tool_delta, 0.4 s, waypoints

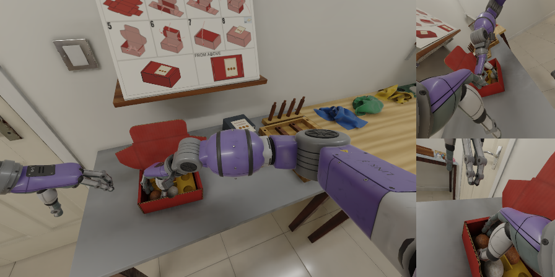R -172 485 271, -15 97 -22, -87 -2 50, 41, tips 15 19 125, 24 74 126, 6 75 126, -10 40 65. L -313 385 200, 7 100 4, -82 8 -57, 96, tips 15 12 123, 24 -106 124, 6 -106 125, -10 -40 67. Base. Head -15 42. Camera 530, 0 67 74, 100 0 0

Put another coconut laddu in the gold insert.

R500501462500500500501t500500500i500500500m500500500r500500500 L500500500t500500499i500500500m500500500r500500500 B500500500
